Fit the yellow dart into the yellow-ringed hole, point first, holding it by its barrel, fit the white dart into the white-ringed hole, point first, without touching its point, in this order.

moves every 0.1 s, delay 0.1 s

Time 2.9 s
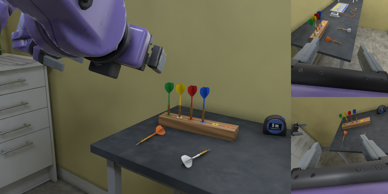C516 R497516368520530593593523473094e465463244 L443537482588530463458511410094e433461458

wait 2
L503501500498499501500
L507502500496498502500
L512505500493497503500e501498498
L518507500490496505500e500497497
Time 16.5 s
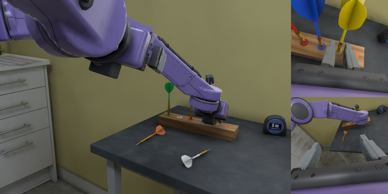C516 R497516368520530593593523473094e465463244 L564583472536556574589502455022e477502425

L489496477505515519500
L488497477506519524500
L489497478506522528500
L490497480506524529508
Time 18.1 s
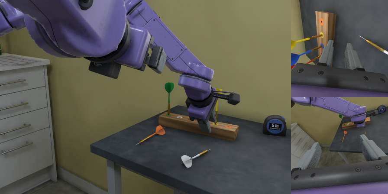C516 R497516368520530593593523473094e465463244 L553580448532580551447560440030e472481427

L495501489505533521500
L495501489505533520500
L495501489505534519500
L495502489505535519500
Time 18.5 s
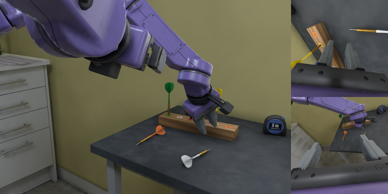C516 R497516368520530593593523473094e465463244 L551580444530585544415545472030e471479429

L495503489504535518500
L495503489504535518500
L495504489504536517500
L495506489504536516500
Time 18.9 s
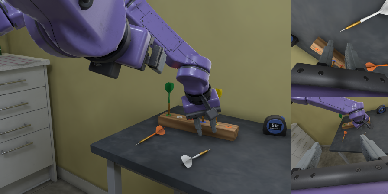C516 R497516368520530593593523473094e465463244 L549581439528589535404522520030e469479433

L495508489503536515500
L496509489503534514500
L496511491503531511500
L497513492502525509500
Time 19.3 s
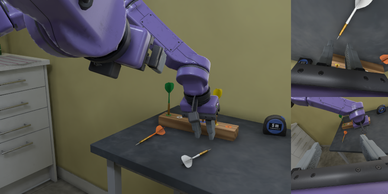C516 R497516368520530593593523473094e465463244 L548583436525592528416506554030e469481436

L497514495501517506500e502507500
L499512497500509503500
L499508499500504501500
hold
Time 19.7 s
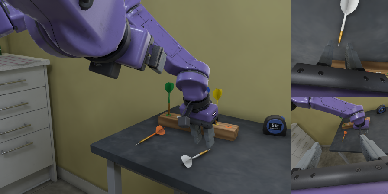C516 R497516368520530593593523473094e465464244 L547588434524594524429500570030e470484436

hold
hold
L500501500
L500503499
L500505499500499500500
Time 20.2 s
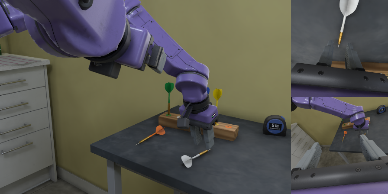C516 R497516368520530593593523473094e465464244 L547589434524594524429500571030e470484436

L499506499
L499507499
L499507500500499500500
L500507500
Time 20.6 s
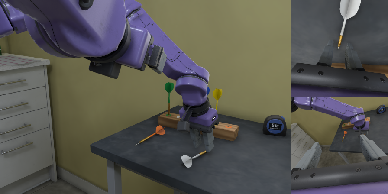C516 R497516368520530593593523473094e465464244 L546591434524594525428500570030e471486435

L500506500500499500500
L499506499500499500500
L499506499
L499507500
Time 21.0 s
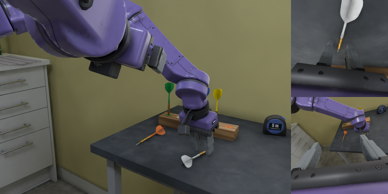C516 R497516368520530593593523473094e465464244 L546593433524594525428500569030e471487435

L500507500
L500507500
L500506500
L500500500
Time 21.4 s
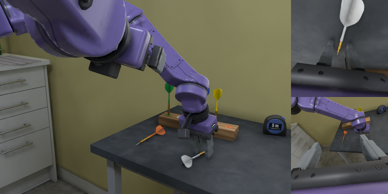C516 R497516368520530593593523473094e465464244 L546595433524594525427500569031e472489435

hold
hold
hold
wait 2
L500500500500500500470
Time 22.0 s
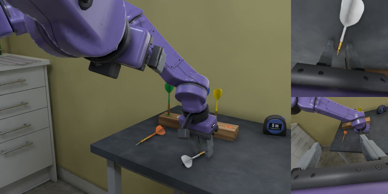C516 R497516368520530593593523473094e465464244 L546595433524594525428500569030e472489435

hold
hold
hold
hold
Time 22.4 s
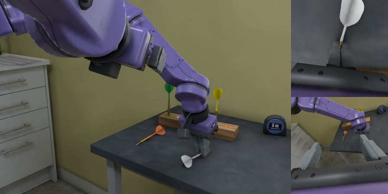C516 R497516368520530593593523473094e465464244 L546595433524594525428500569006e472489435

hold
L500496500
L500491500
L500483500
L500478500
L499479500500499500500
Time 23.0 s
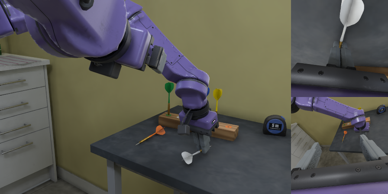C516 R497516368520530593593523473094e465464244 L546591433524594525428500569006e470485436

L499482501500497499500
L497483502500492497500
L495481503500485494500
L492479505499477490500
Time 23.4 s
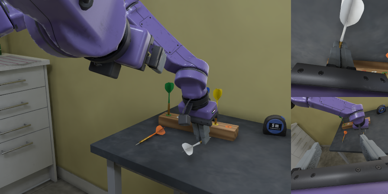C516 R497516368520530593593523473094e465464244 L545584434525593527422503562006e468480436

L489480506498471487500
L488483509498467485500
L488487510497466484500e494480491
L489490512497465483500
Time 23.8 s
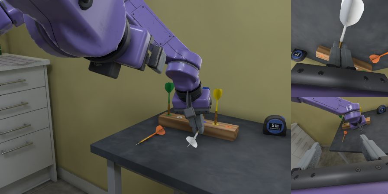C516 R497516368520530593593523473094e465464244 L542578436529590534408517534006e466474435

L489491512496466481500
L490492513496466480500
L490493513495467479500
L490495515495467479500
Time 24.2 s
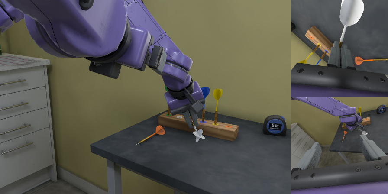C516 R497516368520530593593523473094e465464244 L538575441534584543410542488006e464468432

L491495515495468478500
L491496516495468477500
L492496517494469476500
L492497518493470475500
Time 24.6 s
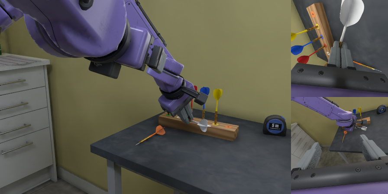C516 R497516368520530593593523473094e465464244 L535573447537577552436562454006e462466432

L493497519493470474500
L494498520493471474500
L495498520493472473500
L495498521492473473500
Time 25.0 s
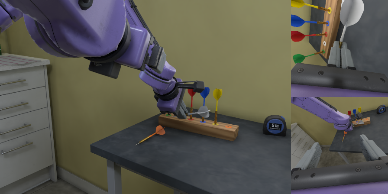C516 R497516368520530593593523473094e465463244 L533572453540570558473570434006e462467435

L495498522492474472500
L496499524492474471500
L497499525492475470500
L498500527491476470500e497512516
